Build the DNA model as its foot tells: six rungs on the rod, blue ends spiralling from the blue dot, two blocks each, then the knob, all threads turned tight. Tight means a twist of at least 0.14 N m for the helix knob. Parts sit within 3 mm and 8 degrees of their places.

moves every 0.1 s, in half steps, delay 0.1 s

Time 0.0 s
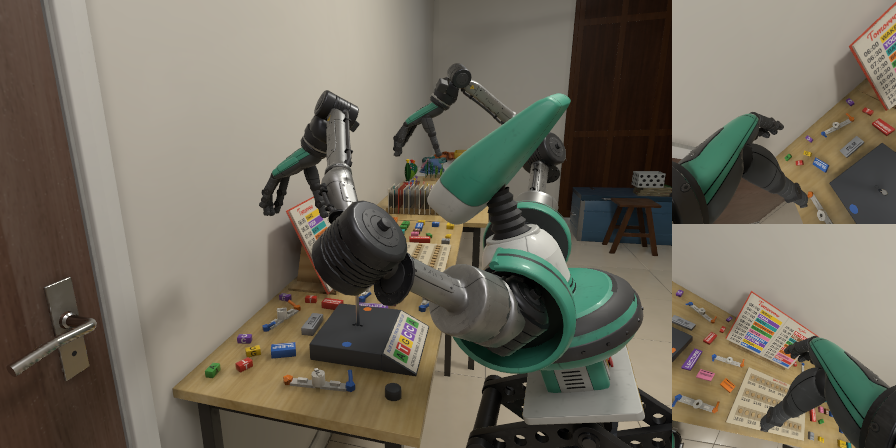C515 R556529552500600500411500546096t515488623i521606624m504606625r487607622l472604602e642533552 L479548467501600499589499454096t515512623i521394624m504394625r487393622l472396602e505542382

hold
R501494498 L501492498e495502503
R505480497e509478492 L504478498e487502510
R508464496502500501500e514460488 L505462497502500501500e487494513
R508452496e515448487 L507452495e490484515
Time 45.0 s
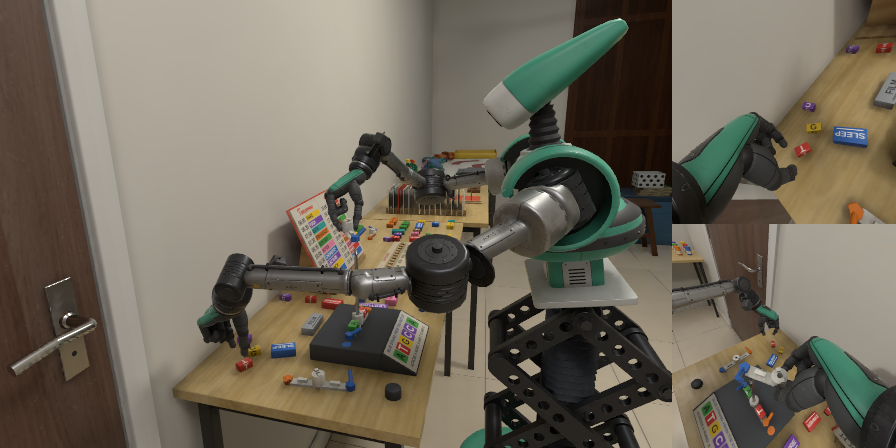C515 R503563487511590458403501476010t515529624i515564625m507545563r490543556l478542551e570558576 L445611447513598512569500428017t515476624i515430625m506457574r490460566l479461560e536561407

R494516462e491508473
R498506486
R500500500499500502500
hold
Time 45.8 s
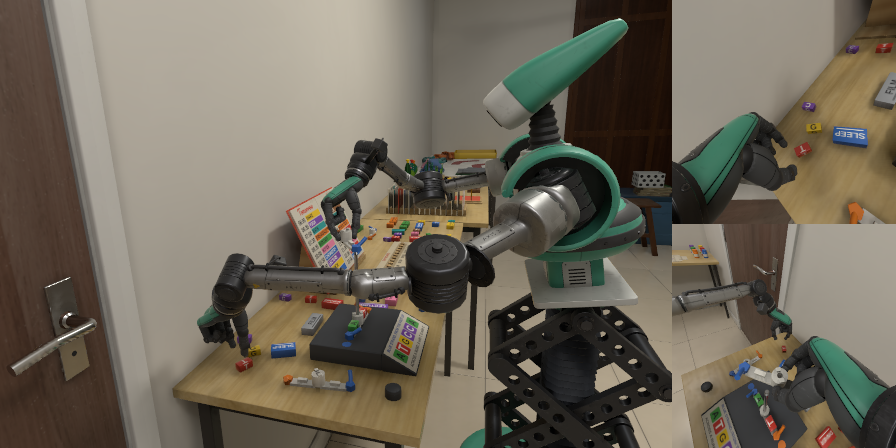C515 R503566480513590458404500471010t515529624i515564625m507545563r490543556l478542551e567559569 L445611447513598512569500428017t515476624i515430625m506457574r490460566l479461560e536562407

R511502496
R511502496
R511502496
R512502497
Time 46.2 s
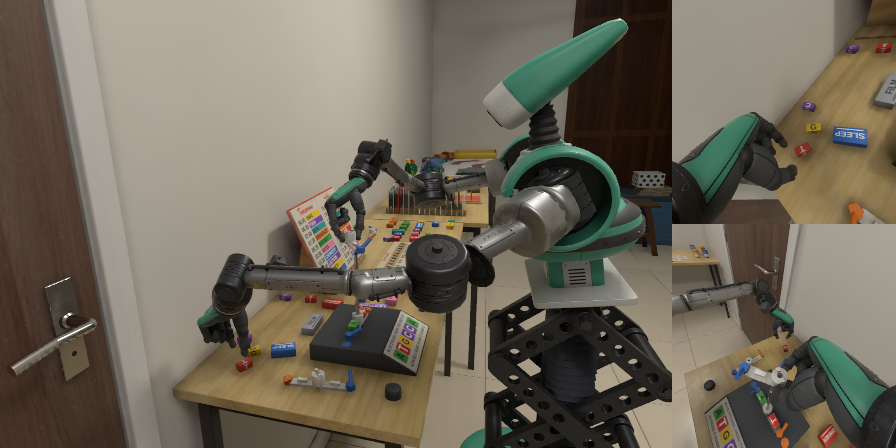C515 R505566479513590458404500471010t515529624i515564625m507545563r490543556l478542551e568560569 L445611447513598512569500428017t515476624i515430625m506457574r490460566l479461560e536562407

R512502497499500502500
R510502497
R504504498
R501508498
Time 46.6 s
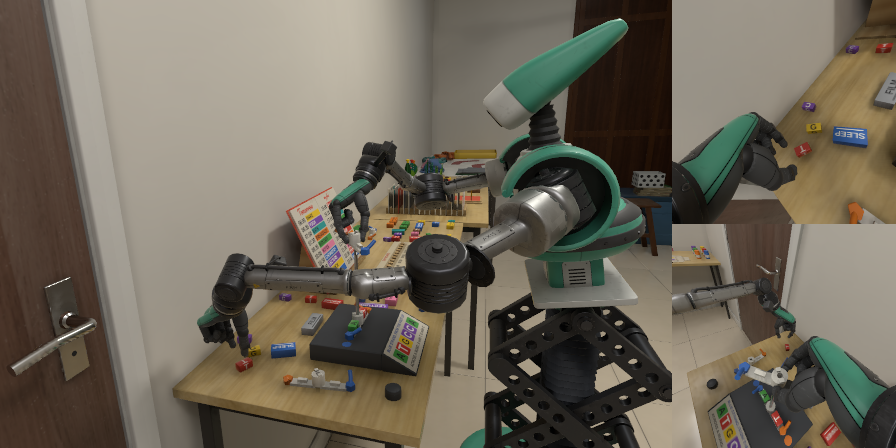C515 R507567478512590457404499471010t515529624i515564625m507545563r490543556l478542551e568561570 L445611447513598512569500428017t515476624i515430625m506457574r490460566l479461560e536562407

R500510500
R502510501
R502508501
R500508500
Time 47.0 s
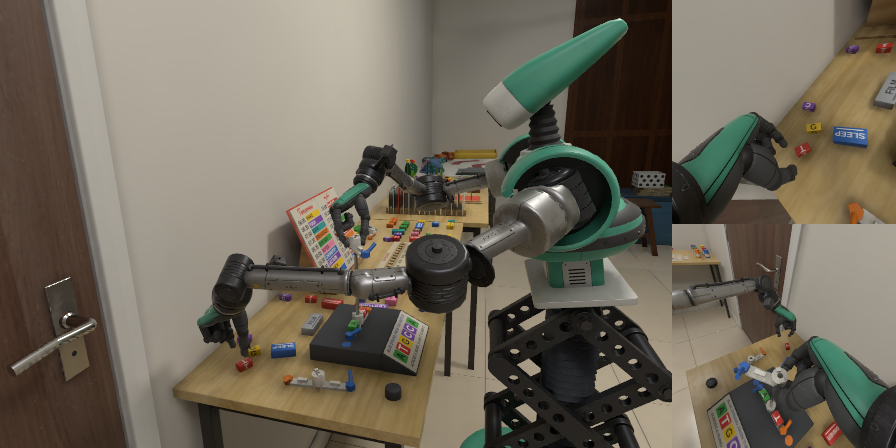C515 R507569478512590457404499471010t515529624i515564625m507545563r490543556l478542551e569562570 L445611447513598512569500428017t515476624i515430625m506457574r490460566l479461560e536562407

R500510500
R500510500
R500510500
R500510500
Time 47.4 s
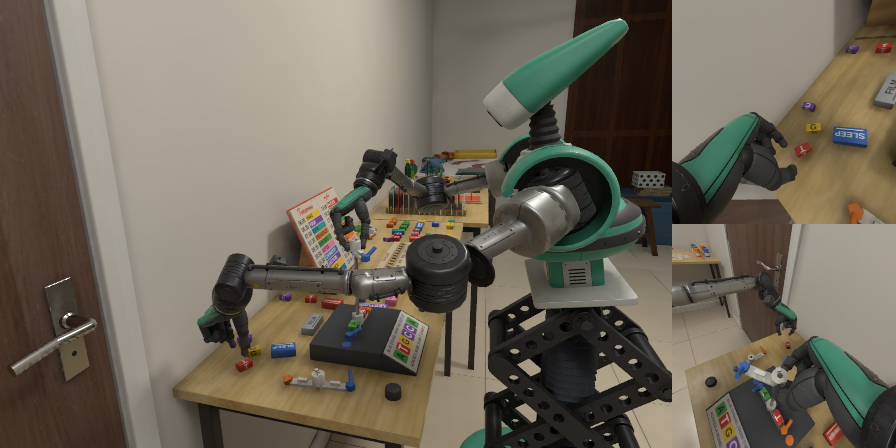C515 R507571478513590457404499471010t515529624i515564625m507545563r490543556l478542551e569563571 L445611447513598512569500428017t515476624i515430625m506457574r490460566l479461560e536562407

R500510500
R500510500
R500510500
R500510500
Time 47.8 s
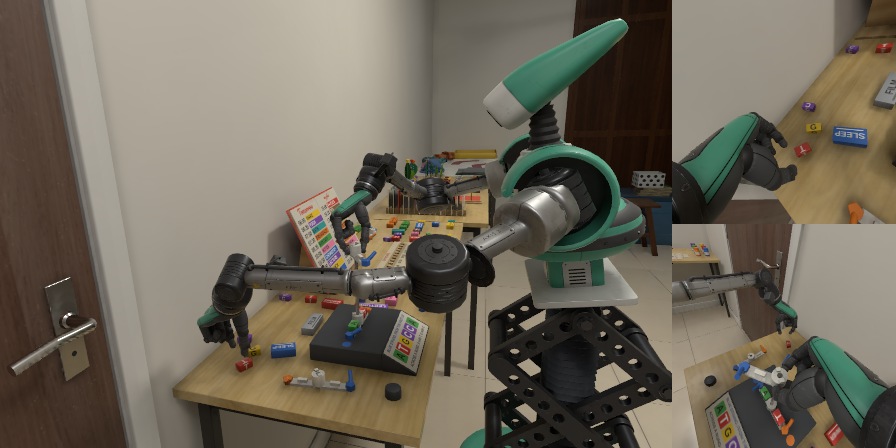C515 R507573478512590457404499471010t515529624i515564625m507545563r490543556l478542551e570564571 L445611447513598512569500428017t515476624i515430625m506457574r490460566l479461560e536562407

R500500500
hold
hold
hold
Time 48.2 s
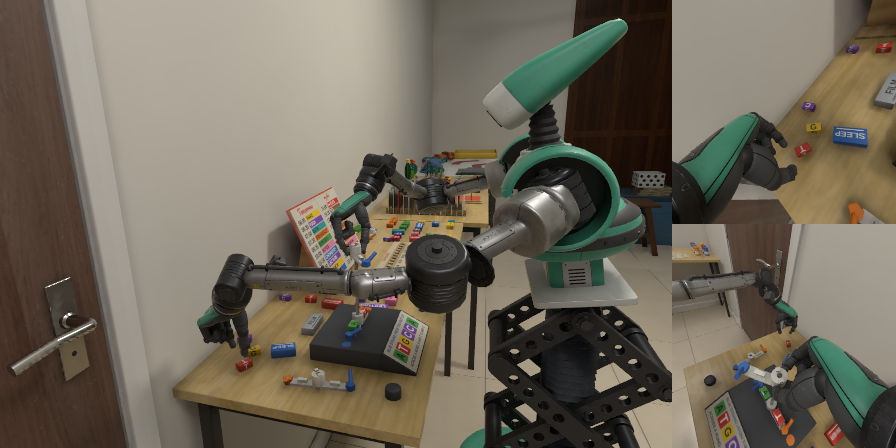C515 R507574478513590457404499471010t515529624i515564625m507545563r490543556l478542551e570564571 L445611447513598512569500428017t515476624i515430625m506457574r490460566l479461560e536562407

hold
hold
Rt499511497i502489497
hold
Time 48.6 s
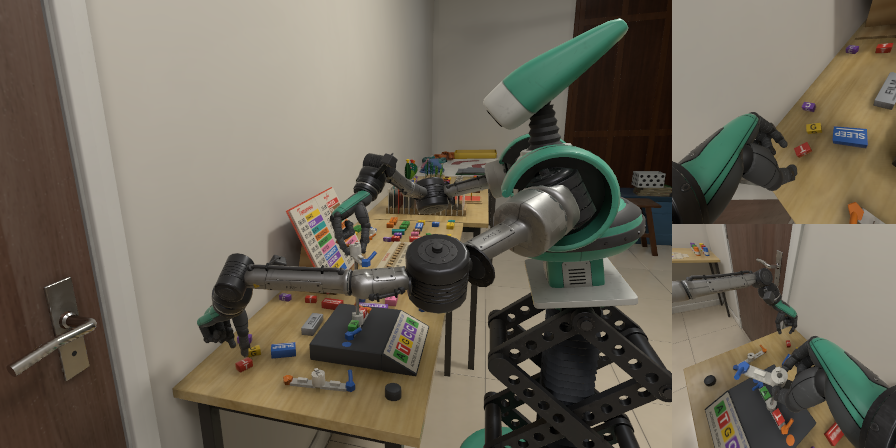C515 R507574478512590457404499471010t515529624i515564625m507545563r490543556l478542551e570564571 L445611447513598512569500428017t515476624i515430625m506457574r490460566l479461560e536562407

R497500500
hold
hold
R500500500
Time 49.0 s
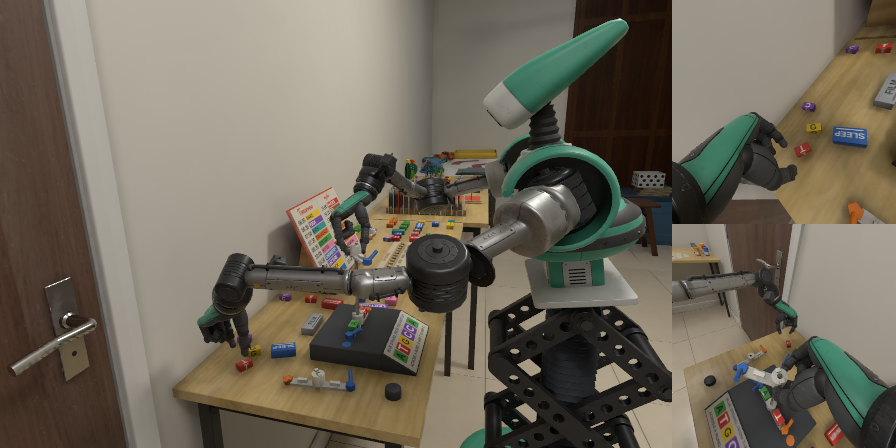C515 R507574478513590457404499471010t514529624i516563625m507545563r490543556l478542551e569564571 L445611447513598512569500428017t515476624i515430625m506457574r490460566l479461560e536562407

R502502501
R503502502
Rt502508498i501493498
hold
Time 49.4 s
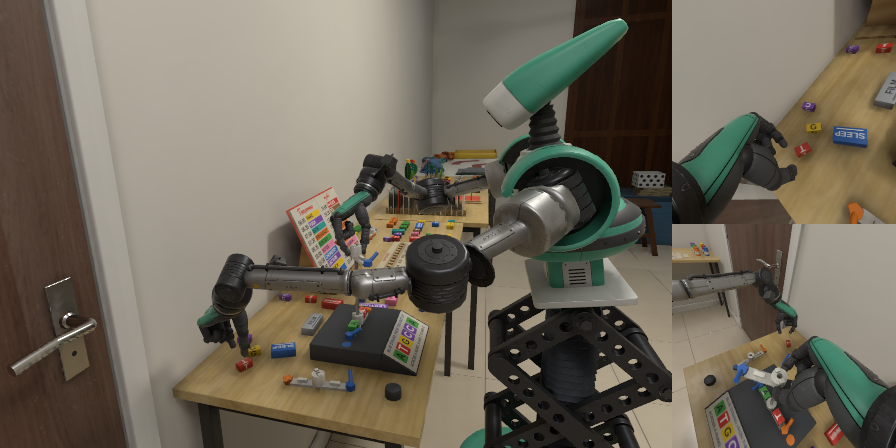C515 R507574478512590457404499471010t514529624i516563625m507545563r490543556l478542551e570564571 L445611447513598512569500428017t515476624i515430625m506457574r490460566l479461560e536562407

R500500500
R498500499
hold
hold
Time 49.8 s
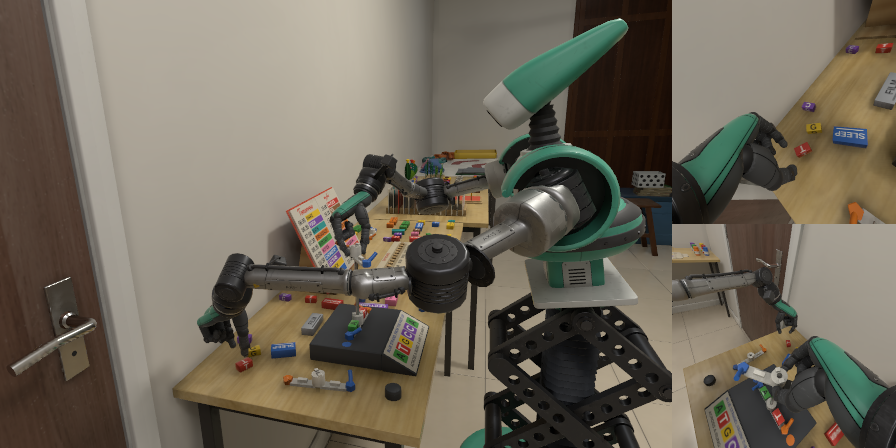C515 R507574478513590457404499471010t515529624i516564625m507545563r490543556l478542551e570564571 L445611448513598512569500428017t515476624i515430625m506457574r490460566l479461560e536562407

hold
R500500500
R500502500
hold
R500502500
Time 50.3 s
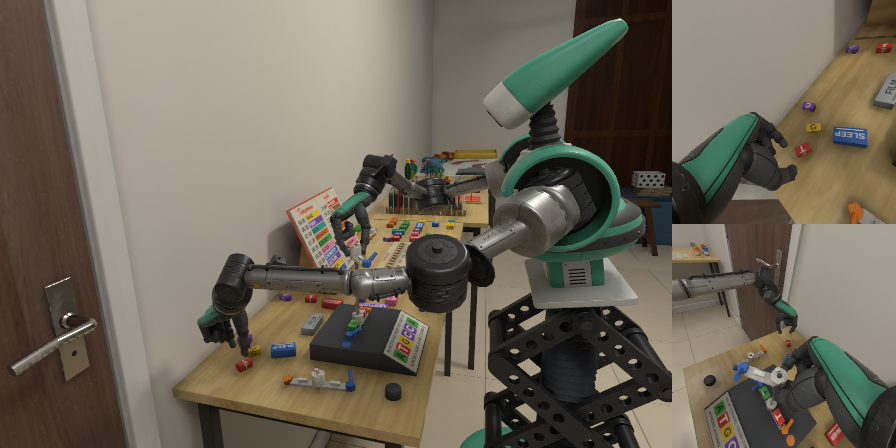C515 R507574478512590457404499471010t515529624i516564625m507545563r490543556l478542551e570564571 L445611448513598512569500428017t515476624i515430625m506457574r490460566l479461560e536562407

hold
hold
R500502500
R500522500
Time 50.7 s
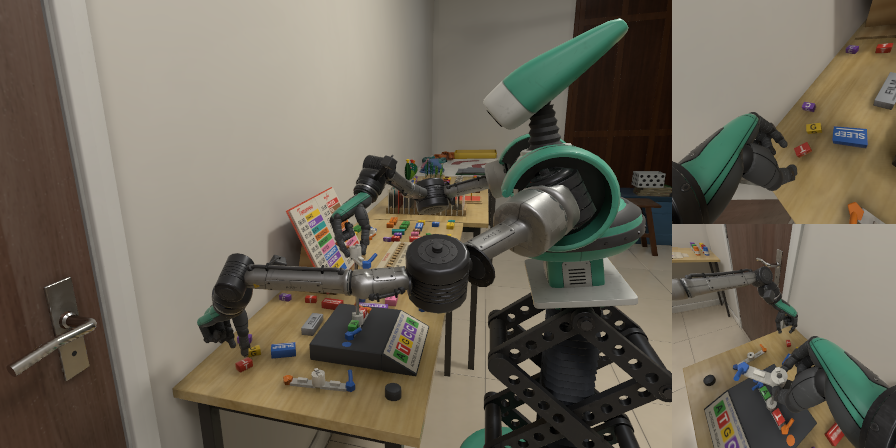C515 R507575478512590457404499471011t515529624i516564625m507545563r490543556l478542551e570564571 L445611448513598512569500428017t515476624i515430625m506457574r490460566l479461560e536562407

R500546500
R499564502501502498500
R499574502
R502580501502502501500
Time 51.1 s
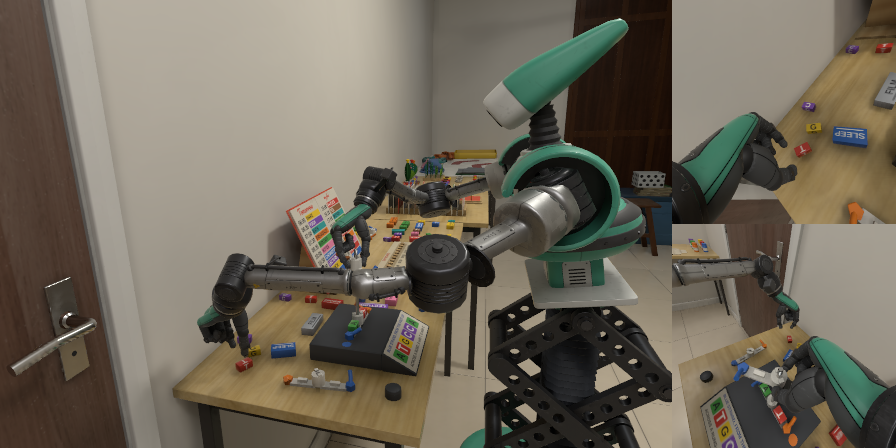C515 R507583478513590458404500471011t515528624i516563625m507545563r490543556l478542551e571568572 L445611447513598512569500428017t515476624i515430625m506457574r490460566l479461560e536562407

R502580501
R499572502
R499562502e515530497
R499548502e512526494
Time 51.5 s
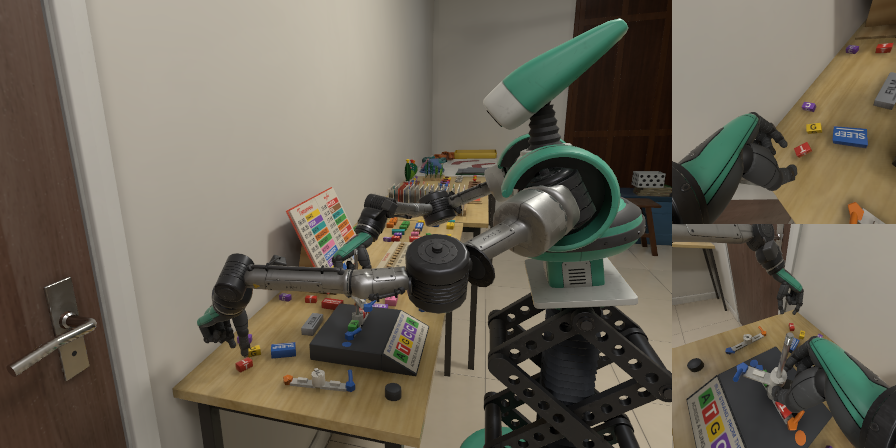C515 R507601478512590458404500472010t515529624i516563625m507545563r490543556l478542551e575575573 L445611448513598512569500428017t515476624i515430625m506457574r490460566l479461560e536562407

R500532500
R500516500
hold
hold
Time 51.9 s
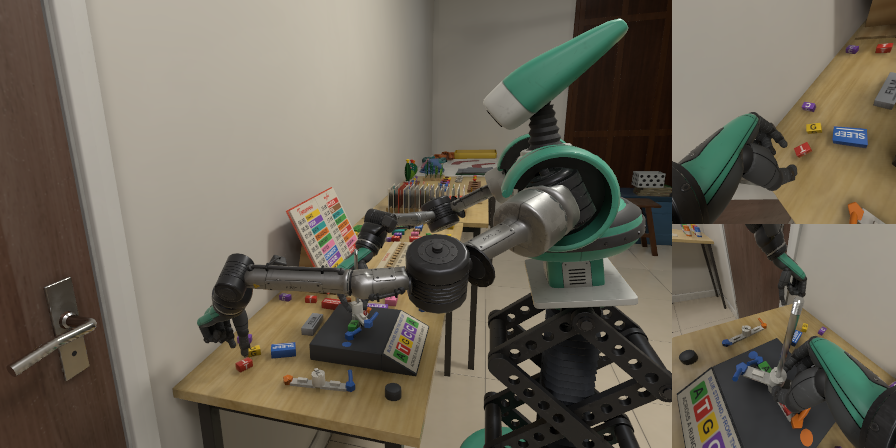C515 R507608478512590458404500472010t515529624i516563625m507545563r490543556l478542551e577579572 L445611447513598512569500428017t515476624i515430625m506457574r490460566l479461560e536562407

R500498500t501511498i501492498
R500494500
R500494500498502499500
hold
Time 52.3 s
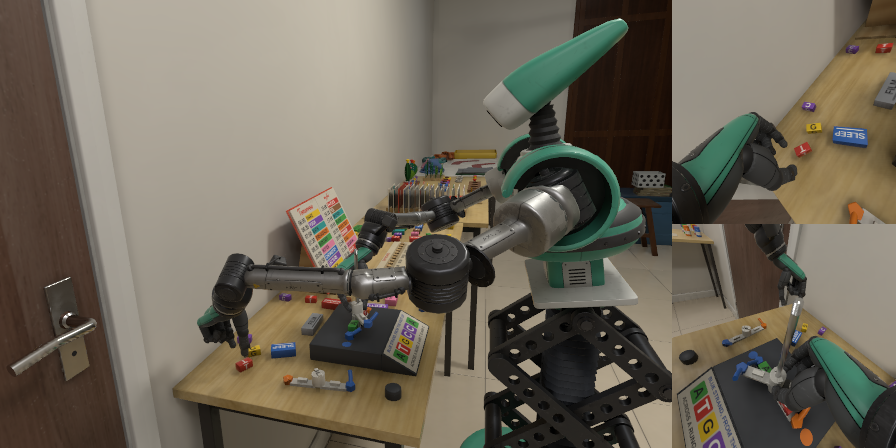C515 R507608478512590458404500472009t515529624i516563625m507545563r490543556l478542551e577579572 L445611447513598512569500428017t515476624i515430625m506457574r490460566l479461560e536562407

R500498500500502497500
R500502500
R500506500
R500508500
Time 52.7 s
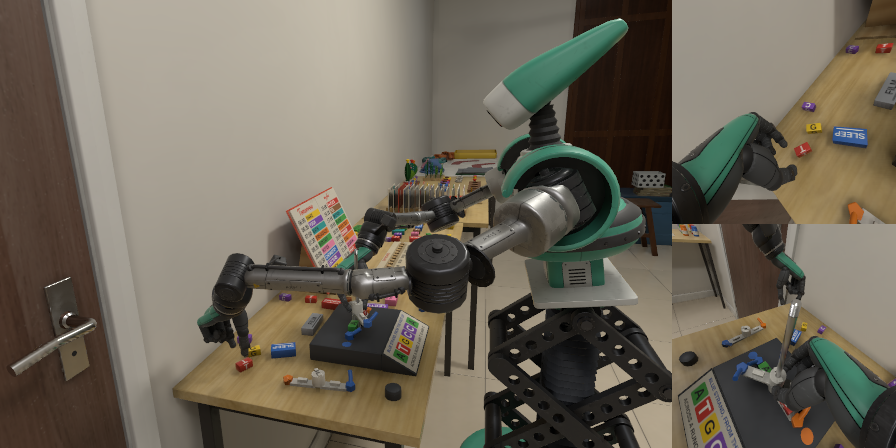C515 R507608478513590458404501473009t515529624i516563625m507545563r490543556l478542551e577579572 L445611447513598512569500428017t515476624i515430625m506457574r490460566l479461560e536562407

R500506500
R500500500t500511497i501490497
hold
hold
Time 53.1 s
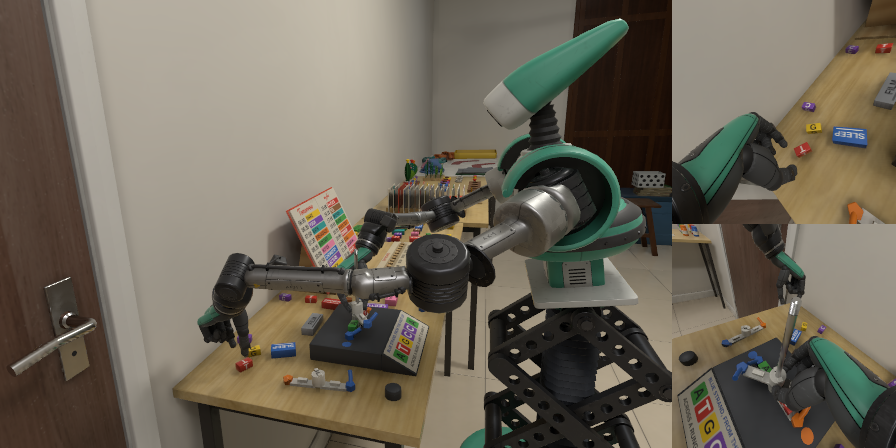C515 R507608478513590458404501473009t515530624i515563625m507545563r490543556l478542551e577579572 L445611447513598512569500428017t515476624i515430625m506457574r490460566l479461560e536562407

hold
R500500500
hold
Rt500510497i501492498 L500500500
Rt500504499i500497499 L500512513
R500498500t500499500i500501500 L501526528
Rt500499500i500501500 L500542533
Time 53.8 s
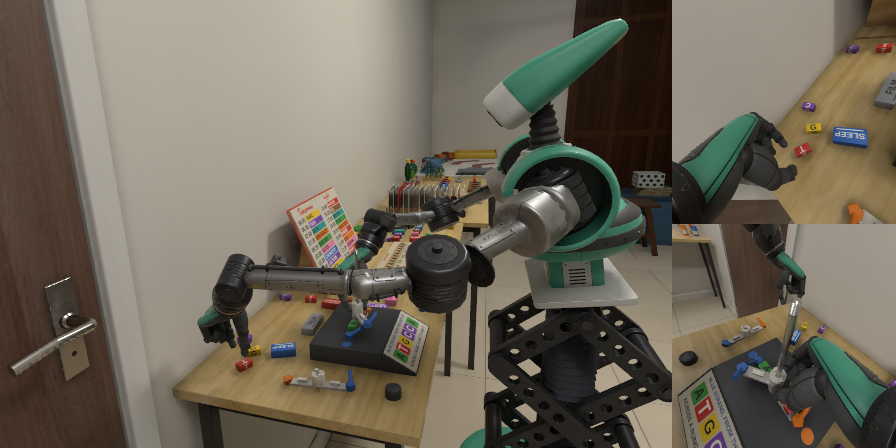C515 R507608478513590458404501473010t515529624i515563625m507545563r490543556l478542551e577579572 L445612449513598512569500428017t515476624i515430625m506457574r490460566l479461560e536562408

Rt500498500i500501500 L499548527
Rt500498500i500502500 L502544517
R500496500t500496500i500504500m500500501 L502536507
R498480509t500492500i500509500m500499505r500499502l500498504 L502520501
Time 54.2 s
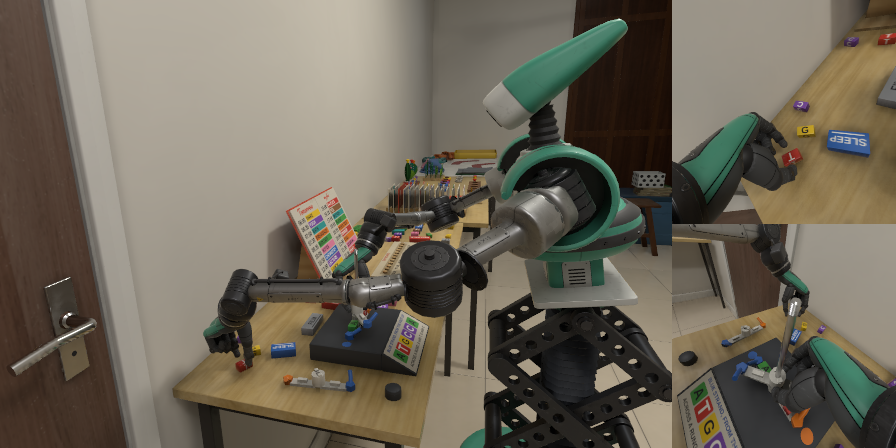C515 R507608478513590458404501473013t515527624i515565625m507545563r490543556l478542551e577579572 L445622454513598512569500427017t515476624i515430625m506457574r490460566l479461560e535566412

R495460519m500499506r500498506l500499503
R495446526m499500506r500498504l501498506 L500500500
R495444526i500502500m499500506r500499506l501499504
R496462518m500500505r500499505l501499504
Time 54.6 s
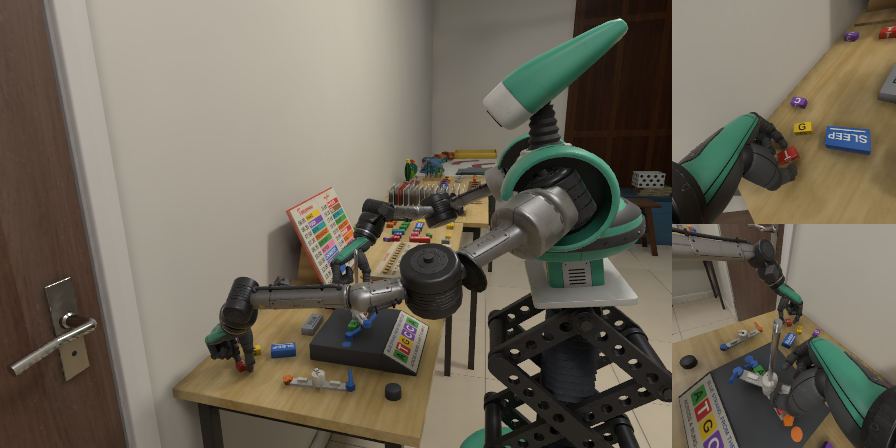C515 R506601482513590458404501473024t515520624i515573625m507544569r490541560l478540555e576575574 L445625454513598512569500428017t515476624i515430625m506457574r490460566l479461560e535567412

R498486506m500500502
Rm500500502r500500502
Rr500500501l500500501
R502500501 Lt500498500i500502500
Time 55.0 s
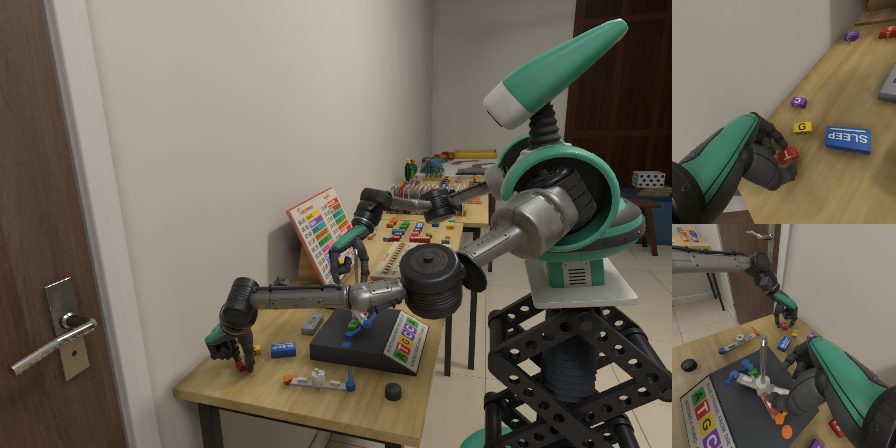C515 R505596484513590458404501473025t515519624i515574625m506544574r490540565l479539559e575573576 L445625454513598512569500428017t515476624i515430625m506457574r490460566l479461560e535567413

R509500517502502501500 L500500500t500495500i500505500
R518500539503502502500 L500502500i500505500
R528498565506502502500 Lt500496500i500505500
R536498587507504501500 Lt500496500i500506500
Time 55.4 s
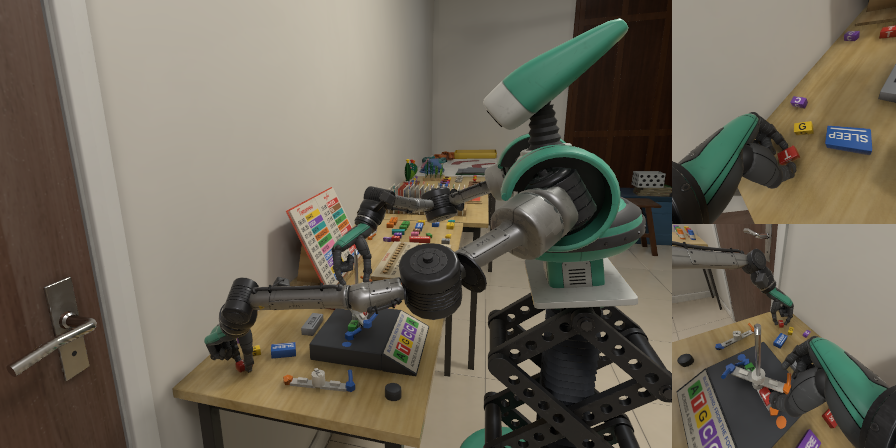C515 R508596490511591459403500474025t515519624i515574625m506544574r490540566l479539560e578573579 L445625454513598512569500428011t515472624i515434626m506457574r490460566l479461560e535567413

R542500599509506502500e558500571 Lt500496500i500506500
R545502604509504502500e568498572 Lt500496500i500506500
R547504605509504502500 L501502498t500499500i500503499
R547506605512504501500 L501500498t500495499i501506498m500500499r500500499l500500499
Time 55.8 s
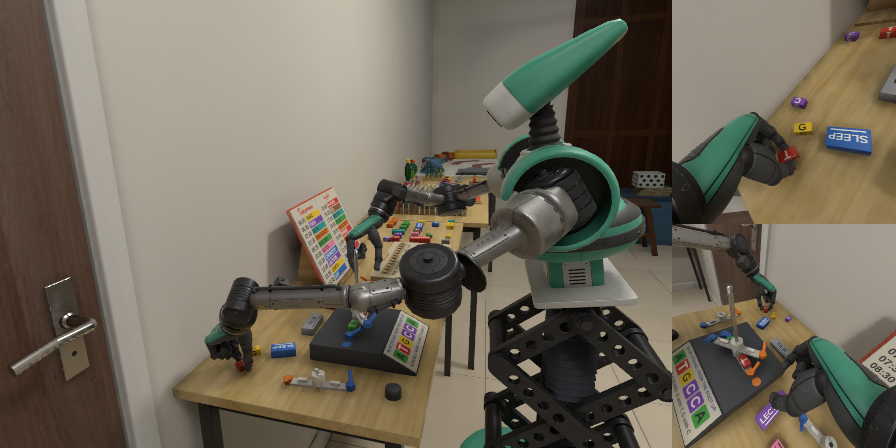C515 R516596512508593464402500478025t515519624i515574625m506544574r490540566l479539560e590573595 L445625455513598512569500428006t515469625i515438626m506457574r490460566l479461560e535567413

R547514605512504501500 L502482497t501491497i502510496m500500497r500500497l500500498
R544518606510506500500 L501458493t501488496i502512496l501500497
R545522604510506500500 L501434473500492500500t501492498i501507498m500500497r500500497
R544528603510504500500 L502422448500484500500t501495499i501504499m500500497r500500497l501499497
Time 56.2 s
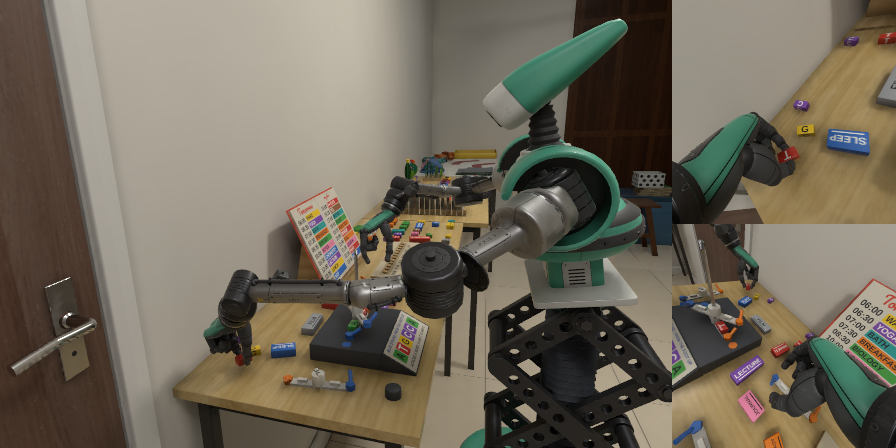C515 R526599535505596471402500483025t515519624i515574625m506544574r490540566l479539560e609569608 L445619453513598512569500428005t515468624i516440625m506457571r490460564l479461557e535566411

R543532600510504500500 L506420428500476500500m500500497r500500497
R542534599509504502500 L507424417500470500500m500500497r500500497e533462432
R540534595509504502500 L508428412500468500500r500499498l500499499
R538534588510506500500 L508428412500468500500i500505499m500499498
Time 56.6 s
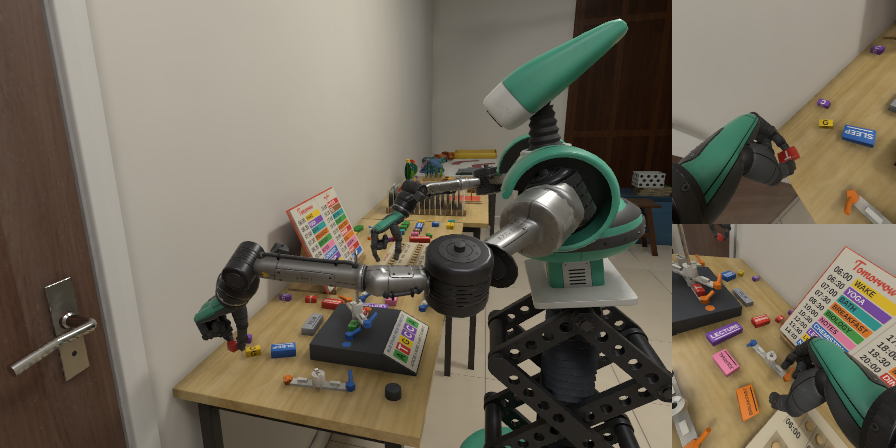C515 R535607558503597478401500486025t515519624i515574625m506544574r490540566l479539560e629562616 L447603437510598514582500443006t515469624i516440626m506456568r490460560l479460555e541559398

R531526570507504501500 L508428412500470500500l500499499
R523518551506502499500 L509428411500470500500
R512510530504502501500 L508432415500470500500
L505438422500472500500
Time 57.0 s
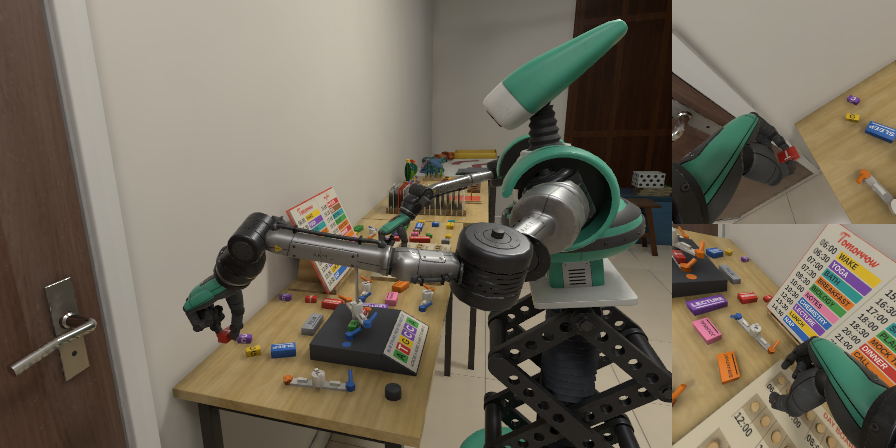C515 R541612572502598482401500489025t515519624i515574625m506544574r490540566l479539560e641555617 L449587418506598516593500464006t515469624i516439626m506455566r490459560l479459554e549552387

L505452438500478500500
L505466455500484500500
L501480476
L500492490
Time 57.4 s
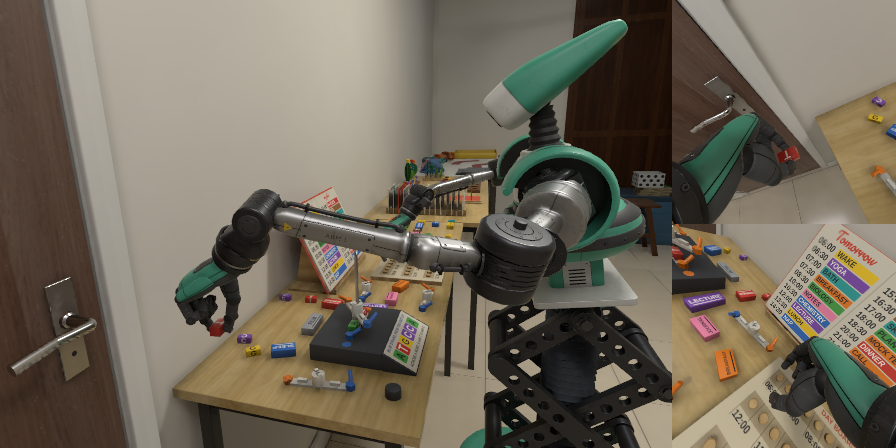C515 R541612573502599483401500489025t515519624i515574625m506544574r490540566l479539560e642554617 L449578406504598518598500478006t515469624i516439626m506455566r490459560l479459554e553548383

L500498500498500499500
hold
hold
hold
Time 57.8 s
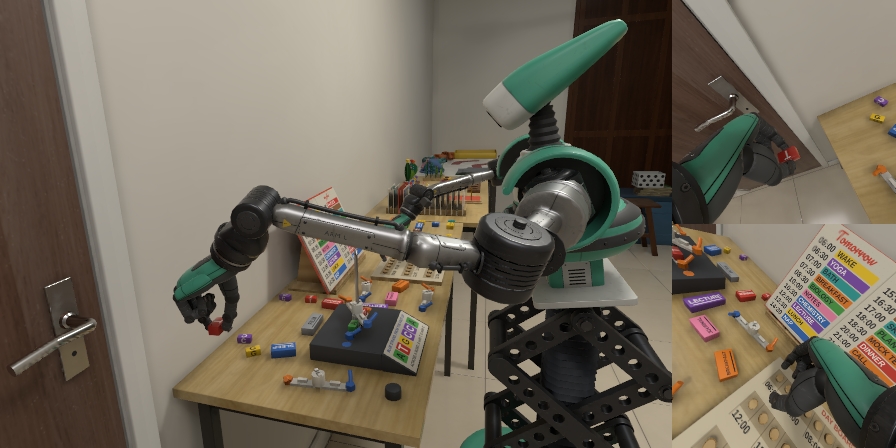C515 R541612573502599483401500489025t515519624i515574625m506544574r490540566l479539560e642554617 L449577405504598517598499479006t515469624i516439626m506455566r490459560l479459554e553548383

hold
hold
L502502501
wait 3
B500499500
B499495500
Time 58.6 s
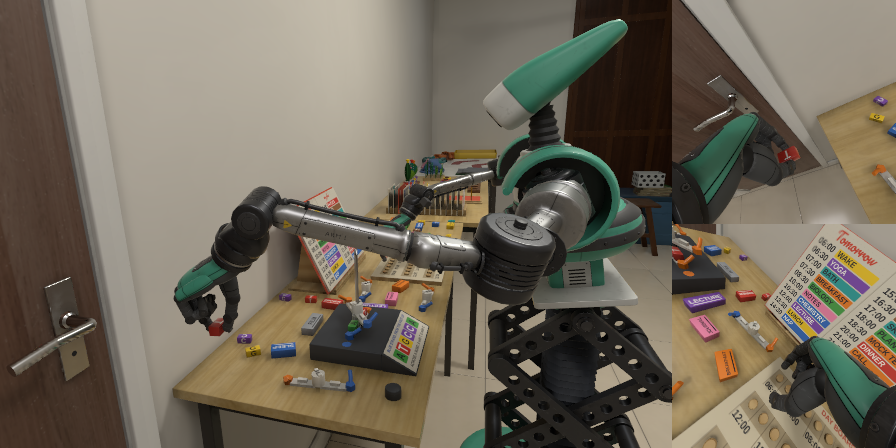C515 R541612573502599483401500489025t515519624i515574625m506544574r490540566l479539560e642554617 L450578405504598517598499478006t515469624i516439626m506455566r490459560l479459554e553548383

B498489500
B498482500
B497475500
B496469500
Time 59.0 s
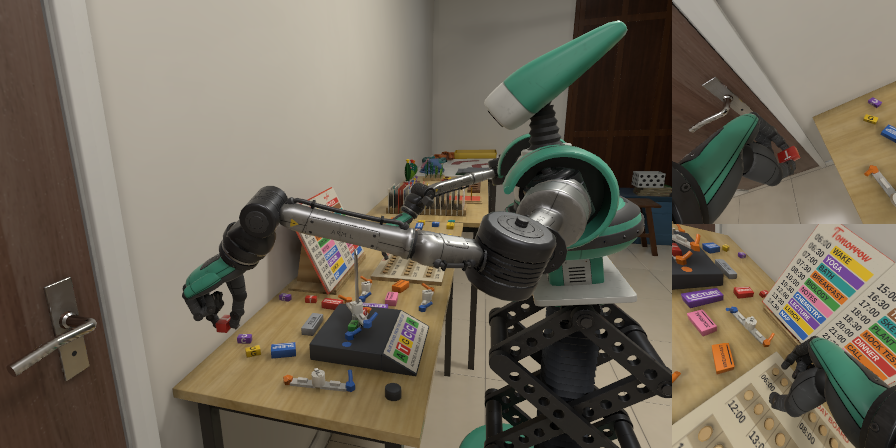C515 R544612577502599483401500489025t515519624i515574625m506544574r490540566l479539560e644554621 L452578410504598517598499478006t515469624i516439626m506455566r490459560l479459554e555548387

B495464500
B495459500
B494454500
B493450500
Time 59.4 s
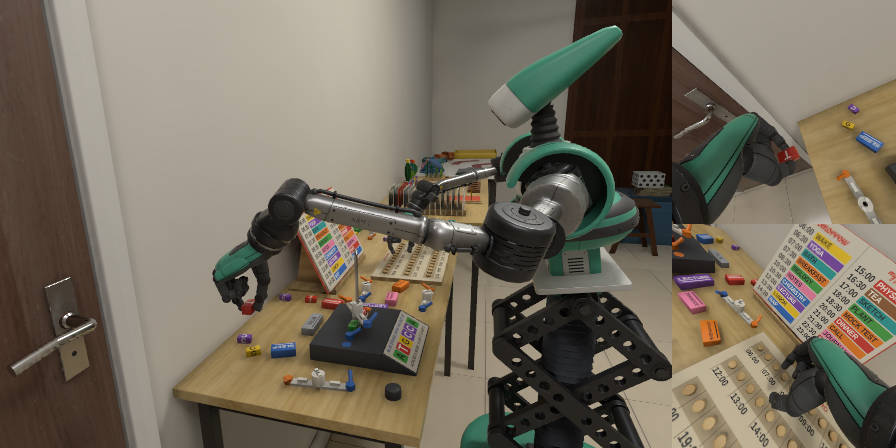C515 R551612593502599483401500489025t515519624i515574625m506544574r490540566l479539560e651554635 L460578425504598517598499478006t515469624i516439626m506455566r490459560l479459554e562548401

B493446501
B493443501
B492441500
B492439500
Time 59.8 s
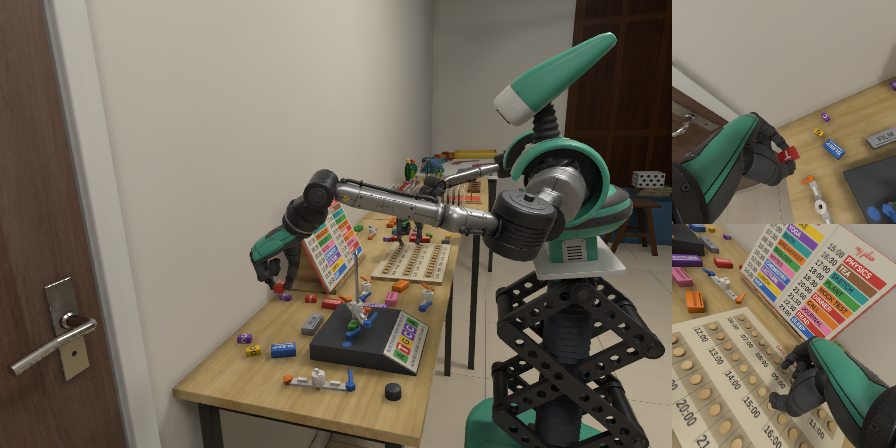C515 R562612614502599483401500489025t515519624i515574625m506544574r490540566l479539560e661554656 L471578447504598517598499479006t515469624i516439626m506455566r490459560l479459554e573548422

B492438500
B492438500
B492439500
B492441500
